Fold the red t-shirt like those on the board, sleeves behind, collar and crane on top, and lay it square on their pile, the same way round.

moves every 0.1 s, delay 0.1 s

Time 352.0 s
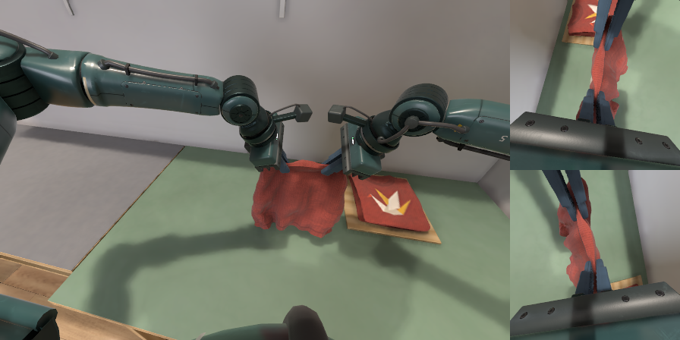C539 R539576347466584542514460591007e614532273 L518576350546584530486540410007e421517314 E511539

R503486519506500499500 L503486519506500499500
R503488520506500499500 L503488520506500499500
R504490520506500499500 L504489520506500499500
R504491520506500499500 L504491520505500499500
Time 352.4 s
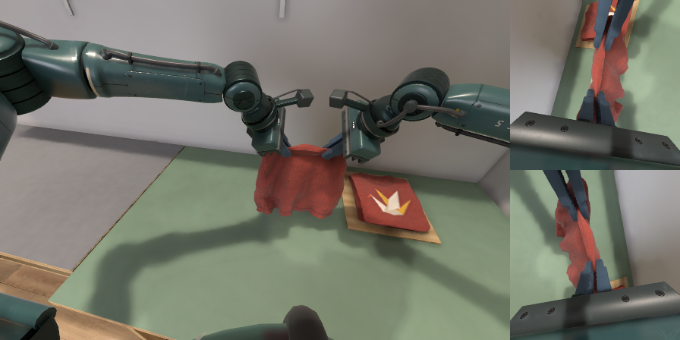C539 R540571355467580549513452587007e612531275 L519571359547580537486548413007e422516315 E511539

R504493520505500500500 L503493520505500499500
R503494520505500500500 L503495520505500500500
R503496519505500499500 L503496520504500500500e507500502
R503497518504500499500 L503496518504500499500e507499502
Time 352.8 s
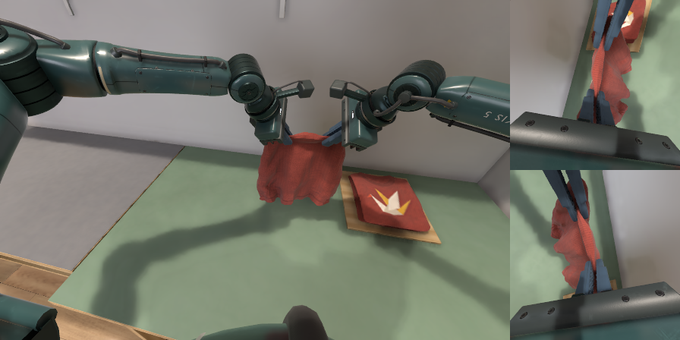C539 R541568364467577555512446583007e609531277 L520568368547577542486553417007e425517316 E511539

R503498516503501499500 L502497516
R501499509 L501499510502499500500
R501500503501500500500
hold
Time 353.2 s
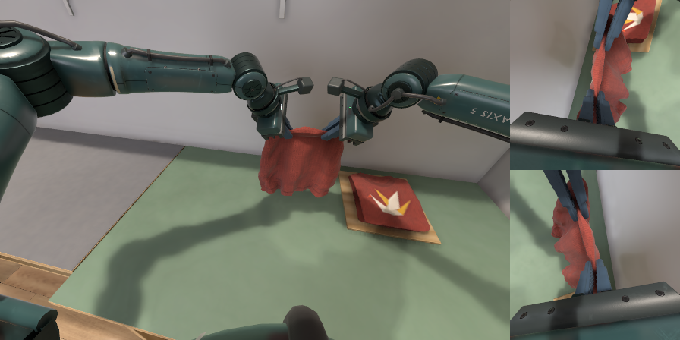C539 R542568369468576557512444582007e608532279 L521568372547576545487556418007e427517316 E511539

hold
hold
hold
hold
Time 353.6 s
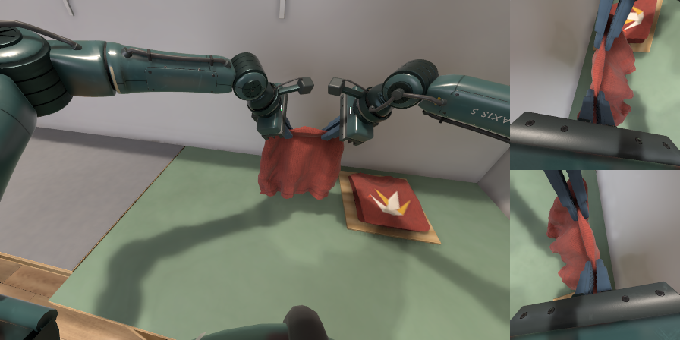C539 R542568369468575557512443582007e608532279 L521568372547576545487556418007e427517316 E511539

L500499500
hold
hold
hold
